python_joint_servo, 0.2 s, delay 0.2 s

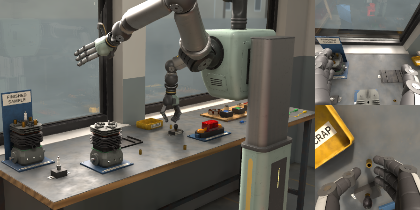R joints 92 19 -127 59 -58 19 -111, 652 -227 55, 0 0 -100, -41 -91 0, 24, tips 0 -22 145, 23 20 146, 0 20 146, -23 20 146. L joints 40 138 -40 141 -12 -1 -145, 471 424 467, 86 -7 -50, -8 -100 0, 126, tips 0 76 145, 23 -74 147, 0 -74 147, -23 -74 147. Torso joints 767. Base. Camera -982 1471 661, 70 -68 -22, -70 -72 1
right.servo_j([1.599, 0.337, -2.208, 1.037, -1.019, 0.329, -1.934])
right.gripper.move(0.024)
right.move_thumb(0.000, -0.022, 0.145)
right.move_index(0.023, 0.020, 0.146)
right.move_middle(0.000, 0.020, 0.146)
right.move_ring(-0.023, 0.020, 0.146)
left.servo_j([0.700, 2.415, -0.701, 2.465, -0.217, -0.022, -2.530])
left.gripper.move(0.126)
left.move_thumb(0.000, 0.076, 0.145)
left.move_index(0.023, -0.074, 0.147)
left.move_middle(0.000, -0.074, 0.147)
left.move_ring(-0.023, -0.074, 0.147)
torso.move(0.767)
base.move(0.000, 0.000, 0.000)

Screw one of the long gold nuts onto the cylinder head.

right.servo_j([1.584, 0.329, -2.213, 1.020, -1.010, 0.326, -1.936])
left.servo_j([0.700, 2.413, -0.703, 2.464, -0.216, -0.021, -2.532])
